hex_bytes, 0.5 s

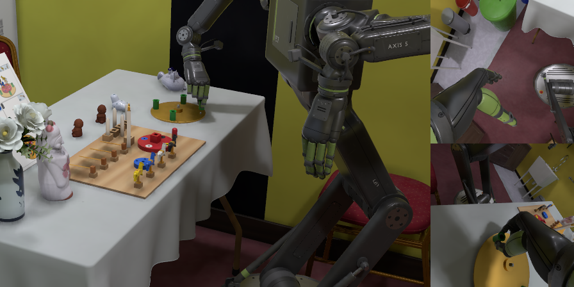R -1 849 2230, 1 100 -1, 34 -1 -94, 6, tips 17 33 124, 16 63 125, 7 45 63, -10 43 56, -22 42 51. L 265 606 1360, 37 83 42, 54 -56 62, 96, tips 15 12 123, 21 -106 124, 4 -106 125, -13 -107 122, -28 -104 102. Base. Camera 1635, 2 41 91, 100 -6 0

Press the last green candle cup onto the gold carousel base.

7E37F684A7E47C47FFFFF800800800800800800800800800800800800800800800800800800800800800000800800800800800800800800800800800800800800800800800800
